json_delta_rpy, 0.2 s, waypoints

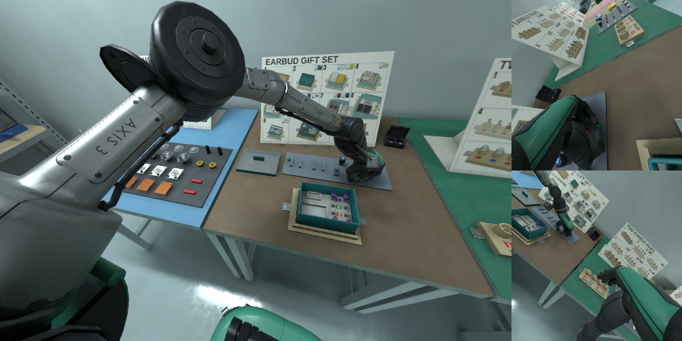R 302 -422 235, 0 0 -100, 98 21 0, 96, tips 15 -12 123, 21 106 124, 4 106 125, -13 107 122, -28 104 102. L 588 -112 2, -2 0 -100, -49 87 1, 1, tips 17 -34 106, 18 -57 108, 7 -44 71, -10 -41 63, -22 -40 57. Base. Camera 170 32 425, 62 30 -72, 36 -93 -8

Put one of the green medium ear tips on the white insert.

{"right": {"position": {"x": 0.0, "y": 0.1, "z": 0.0}, "thumb": {"thumb_x": -0.1, "thumb_y": 0.1, "thumb_z": 0.0}, "index": {"index_x": 0.0, "index_y": -0.1, "index_z": 0.0}, "middle": {"middle_x": 0.0, "middle_y": -0.1, "middle_z": 0.0}, "ring": {"ring_x": 0.0, "ring_y": -0.1, "ring_z": 0.0}, "little": {"little_x": 0.0, "little_y": -0.1, "little_z": 0.1}}, "left": {"position": {"x": 0.2, "y": -0.1, "z": 4.6}, "grip": 0.00, "thumb": {"thumb_x": 0.1, "thumb_y": -1.3, "thumb_z": -0.5}, "index": {"index_x": -0.1, "index_y": 1.7, "index_z": -0.6}, "middle": {"middle_x": 0.0, "middle_y": 0.0, "middle_z": -0.7}, "ring": {"ring_x": 0.0, "ring_y": -0.1, "ring_z": -0.2}, "little": {"little_x": 0.3, "little_y": 0.5, "little_z": 0.4}}}
